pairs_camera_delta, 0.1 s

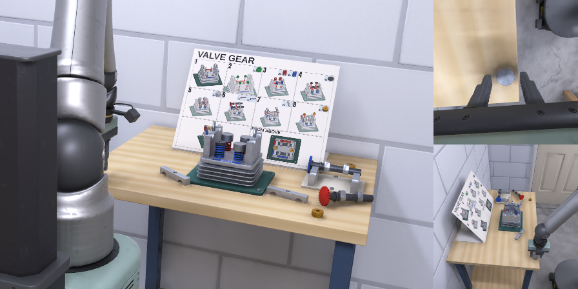R -281 56 1493, -8 95 29, -28 26 -92, 45. Camera 545, 8 -95 -29

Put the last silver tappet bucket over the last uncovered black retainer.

position x=-1 y=+12 z=+4 rotation rx=+0.1 ry=+0.0 rz=+0.0
